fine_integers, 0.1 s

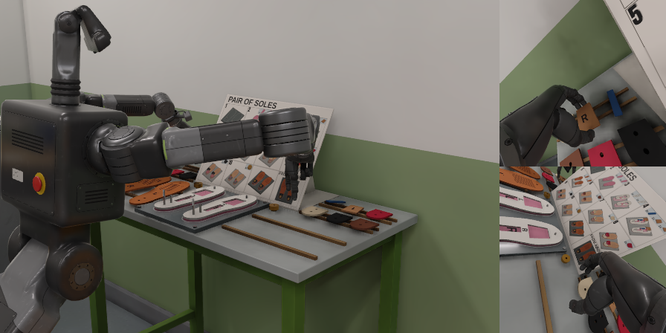R 548 -248 83, 0 0 -100, 71 71 0, 64, tips 15 7 124, 24 86 125, 6 86 125, -10 40 66, -21 39 59. L 691 335 50, 1 0 -100, -100 -4 -1, 50, tips 15 -15 125, 24 -79 125, 7 -79 125, -10 -41 58, -21 -40 53. Base. Camera -690 -1274 582, 70 67 -26, 69 -72 -1
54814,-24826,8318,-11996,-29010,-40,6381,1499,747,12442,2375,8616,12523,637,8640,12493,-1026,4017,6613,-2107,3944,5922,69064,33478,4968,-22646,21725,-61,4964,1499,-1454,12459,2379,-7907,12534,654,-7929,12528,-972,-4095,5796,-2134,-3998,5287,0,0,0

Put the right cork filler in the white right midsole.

58939,-28656,8086,-15237,-27529,11,6410,1434,726,12441,2373,8638,12523,640,8653,12492,-1033,4017,6627,-2075,3947,5924,64581,31277,6260,-22670,21749,-37,3489,1585,-2658,12333,2275,-7305,12512,638,-7320,12425,-972,-4195,5596,-2134,-4098,5087,-4,-10,-2
